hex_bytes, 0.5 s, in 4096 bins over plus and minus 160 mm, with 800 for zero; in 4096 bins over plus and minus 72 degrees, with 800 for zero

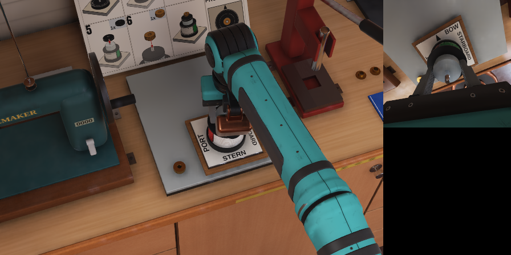R 66 1102 747, 0 100 0, 100 0 8, 52. Camera 1222, -1 84 55, 100 1 0

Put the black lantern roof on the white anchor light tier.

8007FB7347FE7FD800680
